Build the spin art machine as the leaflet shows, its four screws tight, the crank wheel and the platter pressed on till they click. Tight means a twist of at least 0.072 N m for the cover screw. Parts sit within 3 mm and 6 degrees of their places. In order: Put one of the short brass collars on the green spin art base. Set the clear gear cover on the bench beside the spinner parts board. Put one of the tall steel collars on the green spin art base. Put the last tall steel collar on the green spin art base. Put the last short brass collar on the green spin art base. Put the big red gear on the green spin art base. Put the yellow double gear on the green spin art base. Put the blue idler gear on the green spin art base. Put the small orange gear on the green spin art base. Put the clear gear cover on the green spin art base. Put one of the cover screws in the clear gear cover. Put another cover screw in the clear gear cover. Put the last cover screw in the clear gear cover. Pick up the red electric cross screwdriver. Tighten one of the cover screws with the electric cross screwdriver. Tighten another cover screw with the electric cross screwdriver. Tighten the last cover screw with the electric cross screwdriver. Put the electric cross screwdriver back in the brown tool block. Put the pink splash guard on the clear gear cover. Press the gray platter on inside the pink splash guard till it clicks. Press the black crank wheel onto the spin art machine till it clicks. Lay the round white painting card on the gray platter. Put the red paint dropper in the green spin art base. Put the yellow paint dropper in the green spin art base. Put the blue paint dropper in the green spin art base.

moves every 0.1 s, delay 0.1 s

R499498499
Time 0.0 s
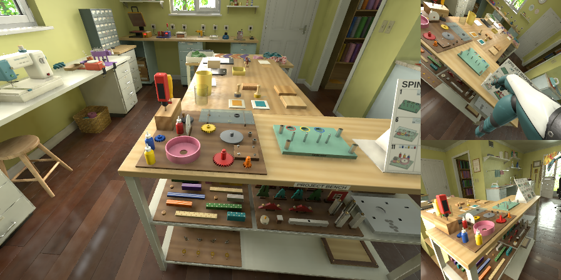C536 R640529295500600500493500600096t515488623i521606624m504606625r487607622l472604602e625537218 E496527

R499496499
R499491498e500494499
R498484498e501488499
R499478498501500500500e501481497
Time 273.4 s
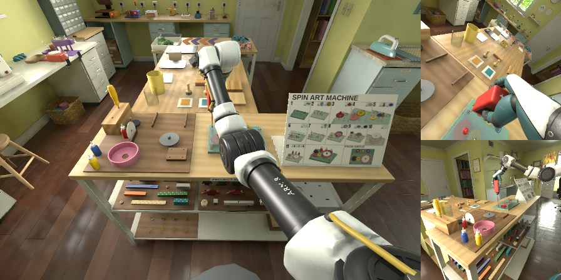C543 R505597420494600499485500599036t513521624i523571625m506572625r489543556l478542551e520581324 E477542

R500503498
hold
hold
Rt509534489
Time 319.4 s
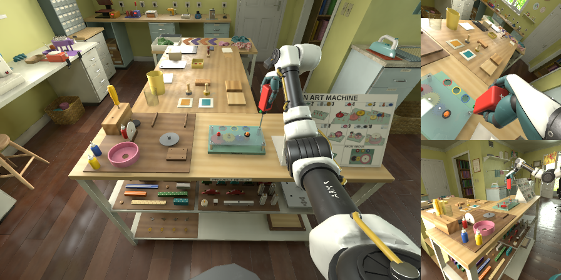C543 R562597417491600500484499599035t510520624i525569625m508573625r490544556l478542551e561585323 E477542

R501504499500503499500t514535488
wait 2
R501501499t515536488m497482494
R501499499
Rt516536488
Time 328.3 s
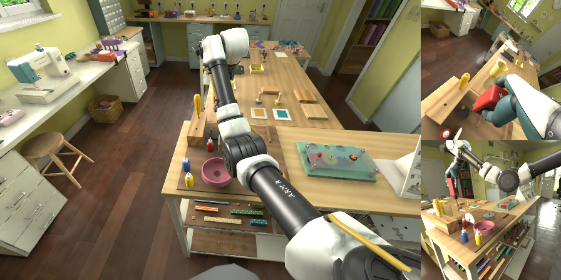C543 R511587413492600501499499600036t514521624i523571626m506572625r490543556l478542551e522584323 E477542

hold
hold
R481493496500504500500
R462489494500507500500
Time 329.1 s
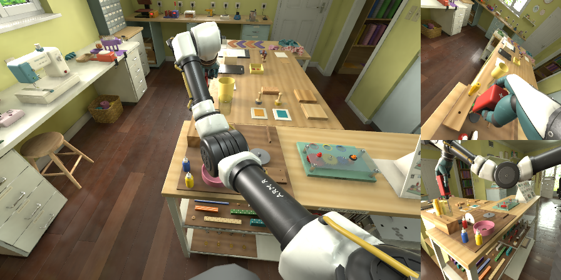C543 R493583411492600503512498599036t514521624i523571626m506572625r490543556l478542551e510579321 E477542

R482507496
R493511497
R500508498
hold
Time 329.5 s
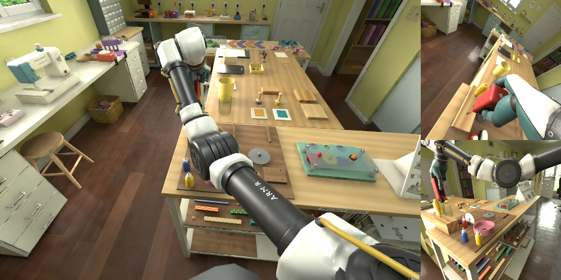C543 R487587411492600502517499599036t514521624i523571626m506572625r490543556l478542551e504579318 E477542

hold
hold
hold
R499502498
R500507498501500500500
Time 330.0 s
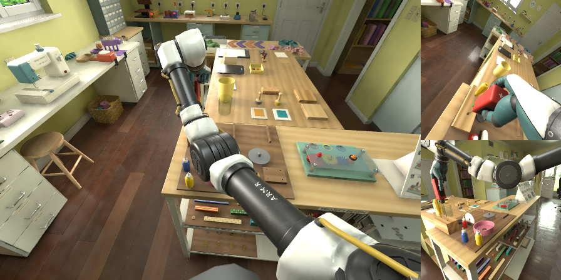C543 R487587411492600503517499599036t514521624i523571626m506572625r490543556l478542551e504579318 E477542

R500510497
R500507497
R500506498
R500505498
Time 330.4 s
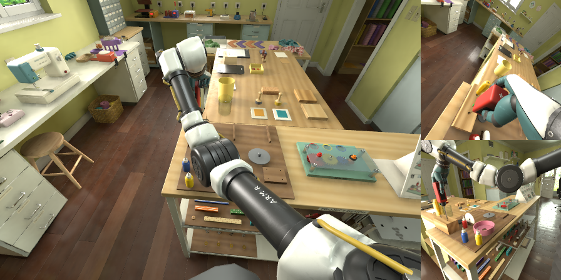C543 R487592410492600503517498599036t514521624i523571626m506572625r490543556l478542551e504583317 E477542

hold
R499499498
hold
hold
hold
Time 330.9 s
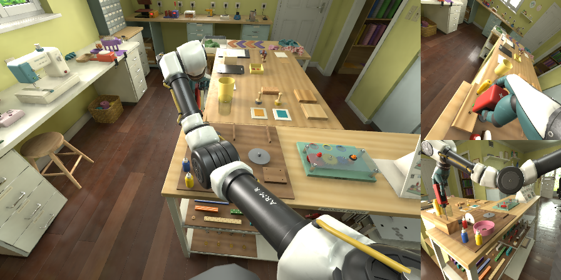C543 R487594410492600503517498599036t514521624i523571626m506572625r490543556l478542551e504584316 E477542

R500509499
R500521499
R500528498
R499524498
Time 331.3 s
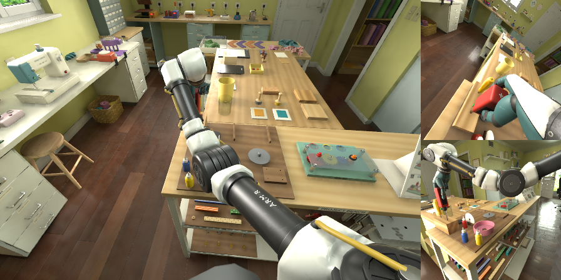C543 R487600410492600503517498599036t514521624i523571626m506572625r490543556l478542551e505587316 E477542

R499519498
R499512498
R500504498
hold
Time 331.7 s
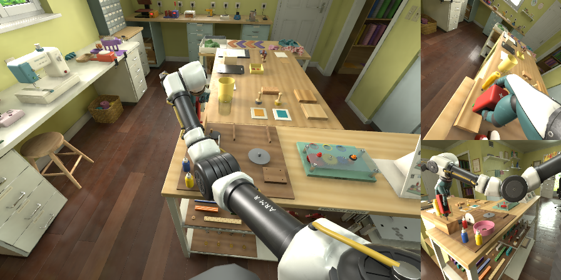C543 R487608410492600503517498599036t514521624i523571626m506572625r490543556l478542551e506592313 E477542

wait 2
R500498498t501518496i499491498m500491498
Rt499500500i500499500m500499500
Rt500498500i500502500m500502500
Rt500497500i500504500m500504500
R499498499t501491500i500511500m500510500r500499502l500499501
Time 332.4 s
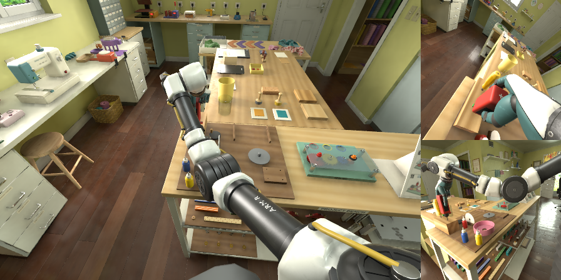C543 R487608410492600503517498599040t514518625i523572626m506573626r490543556l478542551e506592313 E477542

Rt501485500i500515500m500516500r500497504l501497503
Rt501489500i501511500m500510500r500499505l500498504
Rt500496500r500499503l501499506
Rr500500502
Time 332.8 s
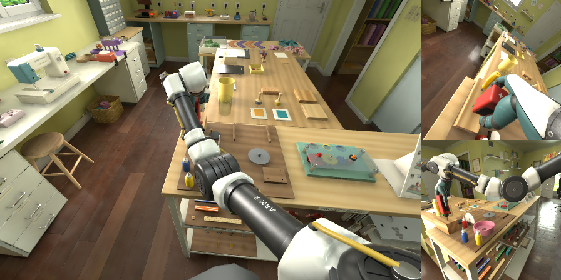C543 R487608411492600503517498599067t515506625i523587626m506588626r490541559l478540553e506592313 E477542

Rr500500502l501500504
Rr500500502l500500502
Rr500500502
Rr500500502
Rr500500502l501500501
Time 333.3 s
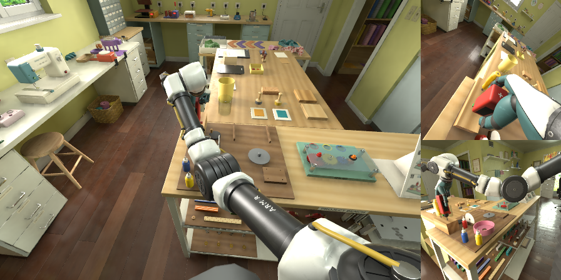C543 R487608411492600503517498599067t515506625i524588626m506588626r490541563l478540559e506592313 E477542

Rr500500502
R499495498
R499481498r500499501
R499464498
R500455499
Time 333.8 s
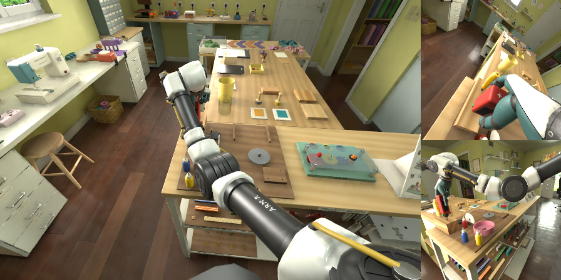C543 R487606410492600503517498599067t515506625i524588626m506588626r490541566l479540560e506591314 E477542

R500458498
R500473498
R499489499
hold
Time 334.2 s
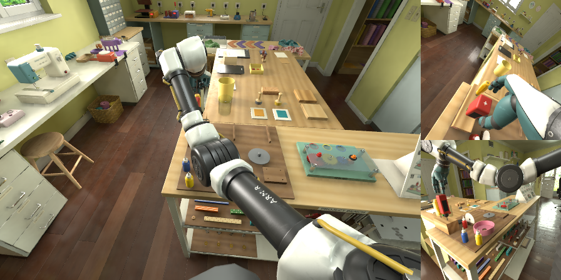C543 R487591410492600504517498599067t515506625i524588626m506588626r490540566l479540560e504582317 E477542

hold
R500498498
Rt500499500i500502499
Rt500489500i500513497m500507499r500500506l500499501
Rt500474495i499526492m499519496r498508526l500500516
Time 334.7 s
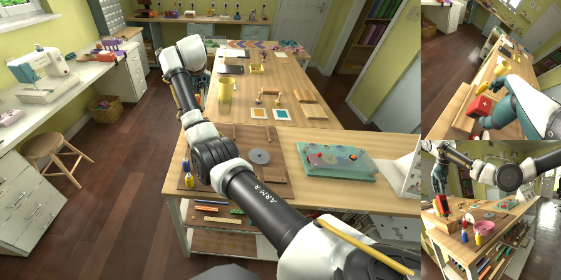C543 R487590410492600503517498599067t515506625i524588626m506588626r490540566l479540560e504582317 E477542

Rt500465485i498534485m499529490r494544547l497519540
Rt500471484i497524488m498534484r498576536l492561538
Rt498484488i498516489r499574511l490580509
Rt500494493l492560486
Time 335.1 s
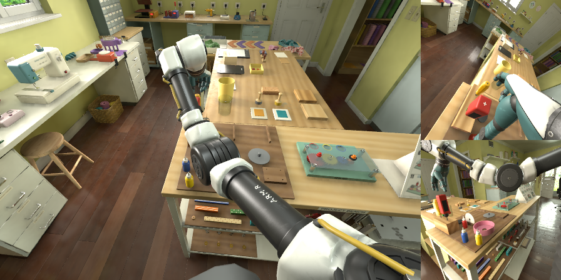C543 R487591411492600503517498599096t515470613i522622612m505618616r487581615l475561602e504582317 E477542

Rt501498497i500504497r501516494l499525484
Rt501499498r500510494l501509491
R508504494500496500500t500501501i500499501m500499501r500504498l502503496
R525515487501488499500t500507505i500496503m500497501
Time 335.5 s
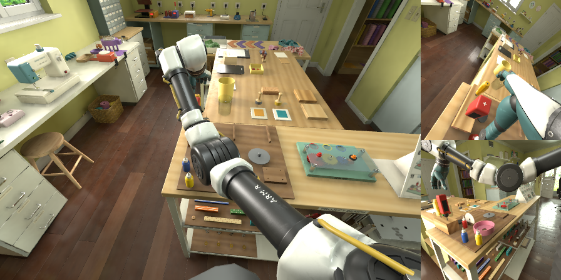C543 R487590411492600503517498599096t515464606i521630607m504630609r488626607l469622587e504582317 E477542

R540524481501483499500t500503502i500499501m500499500
R545526479500481499500t500508506i500495503m500497502r500500501
R544526479500480499500t500500501i500499500m500501500
R543527480500480498500t500506504i500497502m500498501
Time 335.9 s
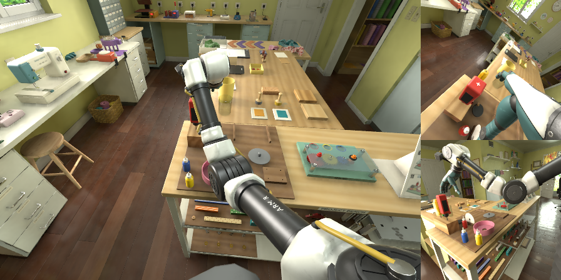C543 R501599404493600503496497600096t515469610i521627609m504628609r488628607l471620589e517598315 E477542

R539527478500480498500t500495497i500502500m500500501
R533526475500480499500i500502500m500500501
R521526471500480499500
R508526465500481499500
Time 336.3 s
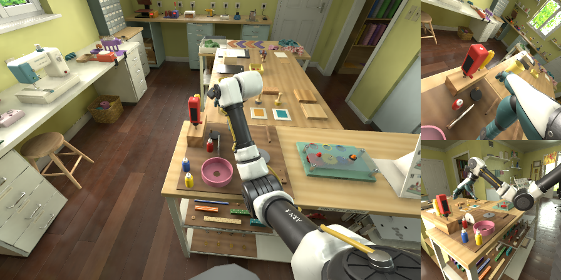C543 R517611395495600502468497595096t515468610i521627610m504627611r488628607l471620589e538611309 E477542

R495527460500481499500
R486526457500481499500
R482526455500480499500
R481527454500480499500
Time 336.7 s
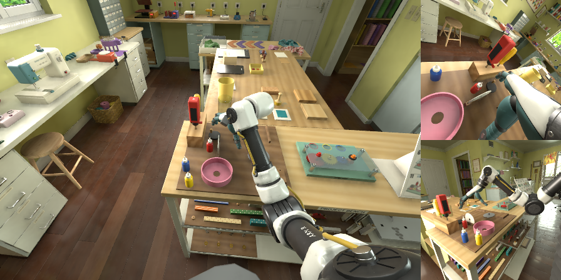C543 R516623380497600501443497582096t515466609i521627610m504627611r488628607l471620589e550620298 E477542

R482526457500482499500
R484523461500484499500
R488517470500487499500
R492510481499492499500
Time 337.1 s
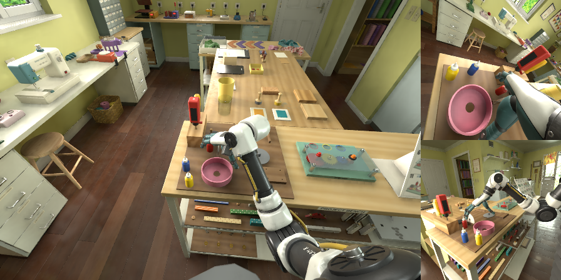C543 R510634363498600502423498564096t515466609i521627610m504627611r488628607l471620589e551628285 E477542

R495504491499496500500
R498501497
hold
hold
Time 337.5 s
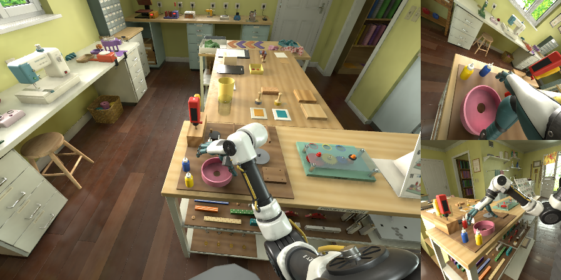C543 R508637358499600501418498557096t515466609i521627610m504627611r488628607l471620589e550630281 E477542

hold
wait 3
R498499500
hold
hold
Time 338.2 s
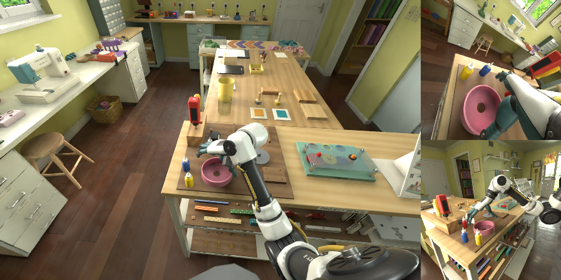C543 R507637358499600501418498558096t515466609i521627610m504627611r488628607l471620589e550630281 E477542

hold
R499507499
R499516499
R499520499
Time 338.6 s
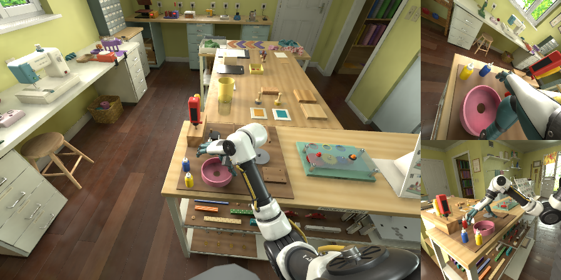C543 R507638358498600501418498558096t515466609i521627610m504627611r488628607l471620589e550630281 E477542

R499517499
R499513499
R500510499
R500505499
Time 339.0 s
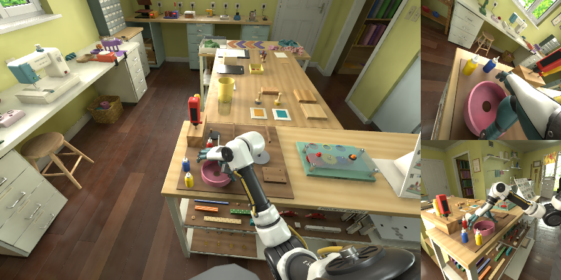C543 R507646358499600501418498558096t515466609i521627610m504627611r488628607l471620589e549632277 E477542

R499501499
hold
hold
hold
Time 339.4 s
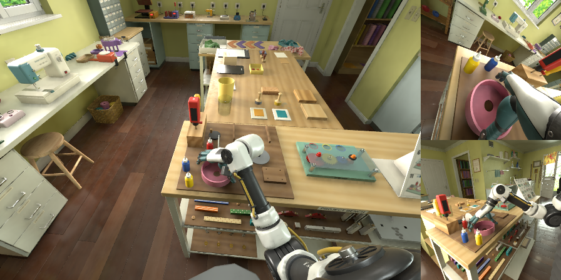C543 R507648358498600501418498558096t515466609i521627610m504627611r488628607l471620589e549632277 E477542

Rt500506505i500494505m500495504r500494504l501494506
hold
Ri500493505m500495504r500495504l501495505
Rt501498498i500493505m500495504r500496503l500495504
Ri500494504m500495504r500496503l500495504
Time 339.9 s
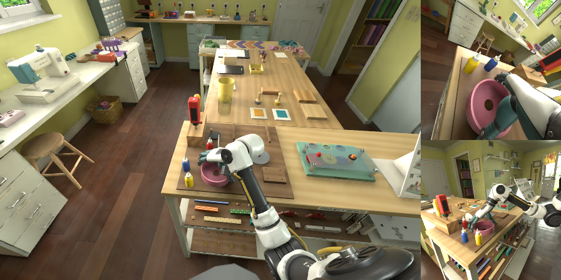C543 R507648358499600501418498558096t515470613i521621615m504623615r488623611l472615595e549632277 E477542

Ri500494504m500495504r500496503l500495504
Ri500497501m500495503r500496503l500495503
Ri500499500m500494503r500496503l500495503
Rm500494503r500495503l500495503
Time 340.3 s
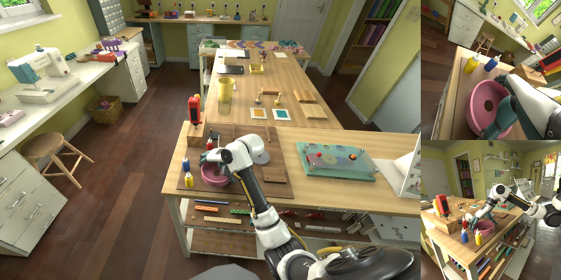C543 R507648358498600501418498558096t516467610i521615619m504616620r488618615l472608600e549632277 E477542

Ri500501500m500495503r500495503
Rt499502501m500500499r500495503l500502499
Rt500507504i500496501m500499499
Rt500512507i500493502m500497500
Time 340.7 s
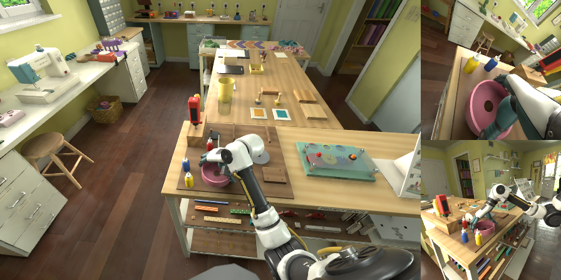C543 R507648358498600501418498558096t515467610i521616619m504612622r488612619l472604602e549632277 E477542

Rt500509506i500495502
Rt499503501i500499501r500497501
Rt499502501i500495503m500493503l500498502
Rt498502501i500493503r500496501
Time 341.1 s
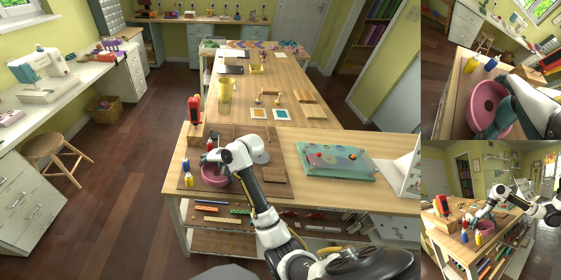C543 R507648358498600501418498558096t516475616i521613619m504613621r488611619l472607601e549632277 E477542

Rt498505502i500491504m500491503l500497502
hold
Rt498504502i500491504m500491502
Rt497504502i499489504r500496501
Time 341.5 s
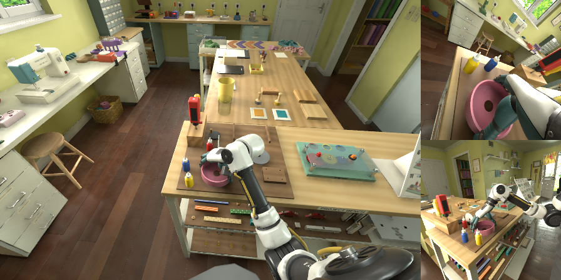C543 R507648358498600501418498558096t517478617i521613620m504612623r488610620l472603603e550632277 E477542

hold
hold
R500498499i500489504m501490502
R500495499
R499491500
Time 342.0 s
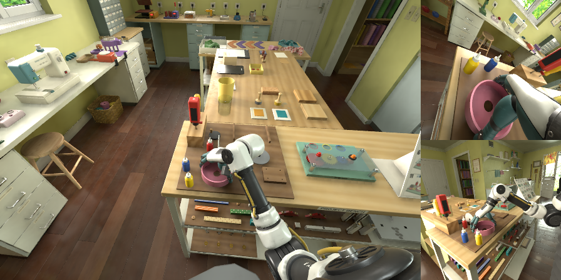C543 R507647358498600501418498558096t516477617i521612621m504611623r487609620l472603603e550632277 E477542

R500485500r501495502
R504471498
R511460497500501500500
R526466495500504500500i498489503m501490502r501494502
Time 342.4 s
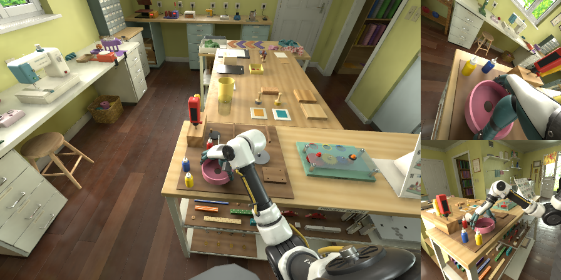C543 R508641358498600501418498558096t516477617i522611621m504611624r488609620l472603603e551631279 E477542

R540481494500507500500
R545491496500508500500
R543493500500507500500t496505501r501493502
R540493510500507500500
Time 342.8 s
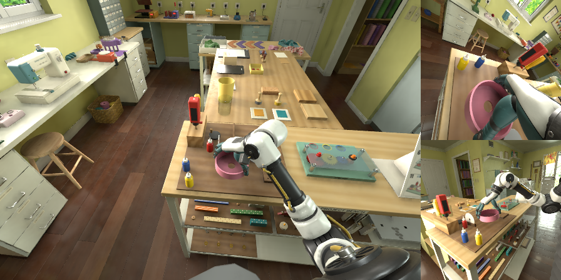C543 R522632357499600501423498564096t517477617i521610621m504610624r488609621l472603603e577621281 E477542

R537493523500508500500
R534493533500509500500
R531493540500508500500
R523494532500506500500
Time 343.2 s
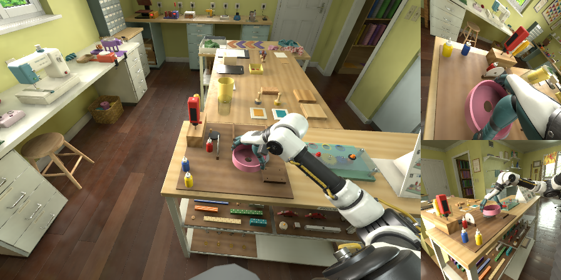C543 R539630365499600501431498572096t517478617i521611621m504611624r488609621l472603603e598603283 E477542

R511496516
R502497503
hold
hold
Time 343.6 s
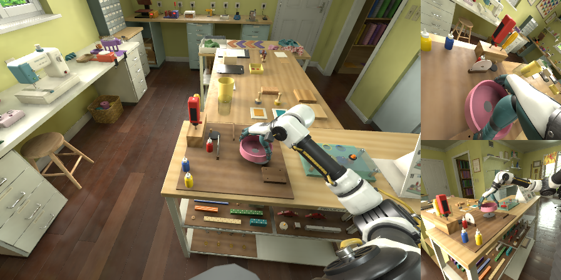C543 R545629373499600501435499576096t517478617i521611621m504611624r488609621l472603603e597602286 E477542

B500500499
R499499499 B497501489
B491504472
B487506456
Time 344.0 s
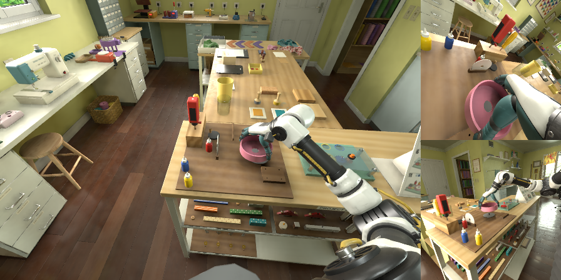C543 R545629373499600501435499576096t517478617i521611621m504611624r488609621l472603603e597602285 E477542

B485507449
B486506453
B490505467
B496502486
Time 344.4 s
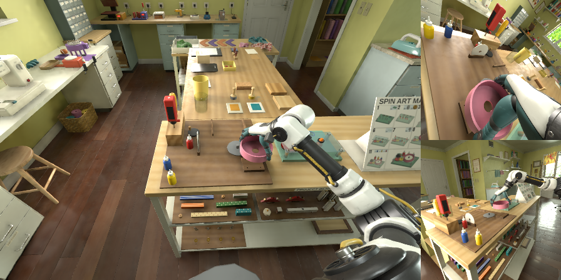C543 R545628373499600501435498576096t517478617i521611621m504611624r488609621l472603603e597601286 E477542

hold
hold
hold
hold
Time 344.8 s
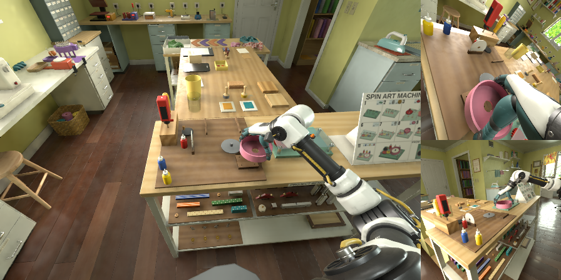C543 R545629373499600501435498576096t517478617i521611621m504611624r488609621l472603603e597602286 E477542

hold
hold
hold
hold
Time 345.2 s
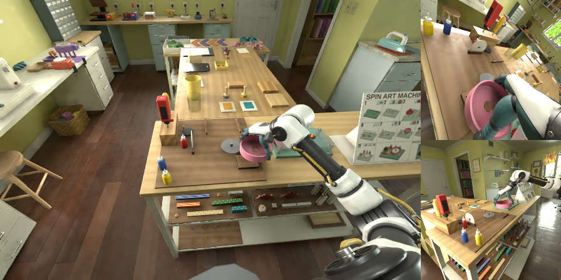C543 R545629373499600501435498576096t517478617i521611621m504611624r488609621l472603603e597602286 E477542

R519497508500504500500
R539495515500508500500
R550493519500510500500
R549494519500509500500
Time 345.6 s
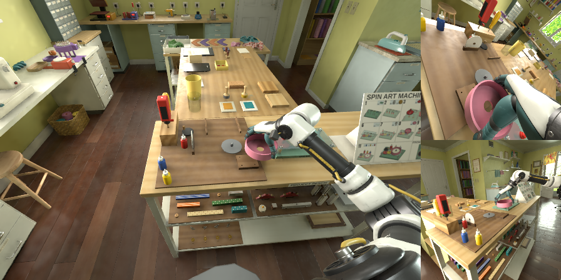C543 R553628376499600501439499579096t517478617i521611621m504611624r488609621l472603603e602595285 E477542

R548494520501509500500i499489504m502490502
R548494520501510499500
R548494519500510499500
R548494519500509500500
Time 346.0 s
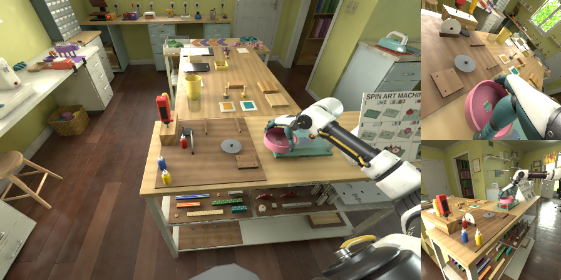C543 R573627384499600501451498587096t517478617i521611621m504611624r488609621l472603603e608582286 E477542

R548494518500509500500
R548494518501510499500
R549494519501510499500
R548494519500509499500
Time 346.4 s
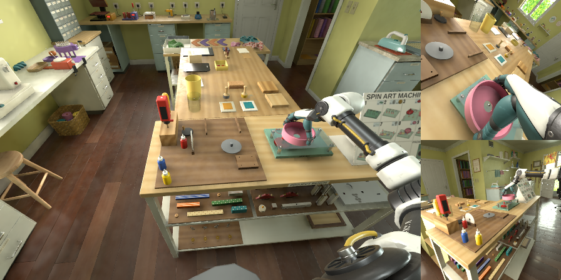C543 R594625392499600501463498593096t517478617i521611621m504611624r488609621l472603603e606583289 E477542

R545496518500509499500
R539500515500508499500
R522508508500505499500
R507514502
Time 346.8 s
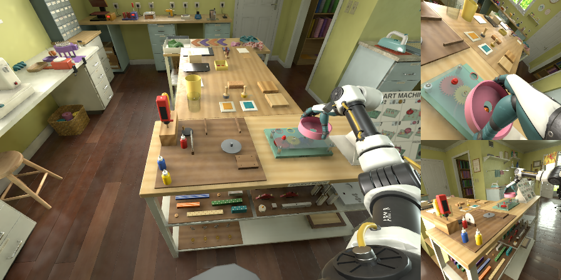C543 R614624400499600501475498597096t517478617i521611621m504611624r488609621l472603603e596585301 E477542

R500510498
hold
hold
hold
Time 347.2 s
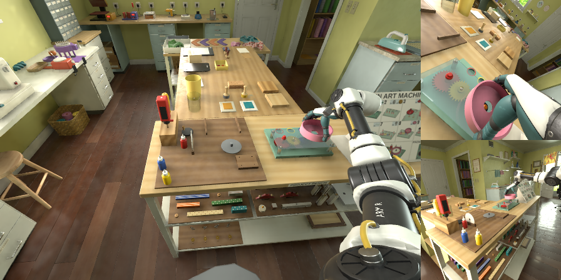C543 R616629401499600501477499597096t517478617i521611621m504611624r488609621l472603603e593586303 E477542

hold
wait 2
R499497497
R499497496
hold
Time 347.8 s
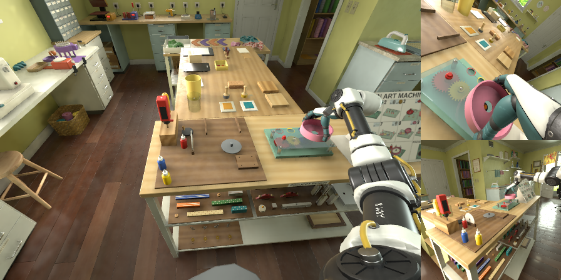C543 R616629401500600501477499597096t517478617i521611621m504611624r488609621l472603603e593586303 E477542

hold
hold
R498502498501500502500
R499506497502500504500
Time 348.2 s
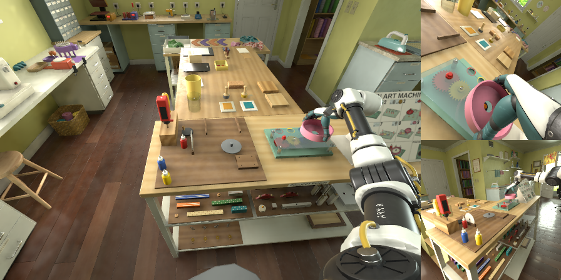C543 R616629401499600502477498597096t517478617i521611621m504611624r488609621l472603603e594586302 E477542

R499507497
R500504497
R498502498
hold
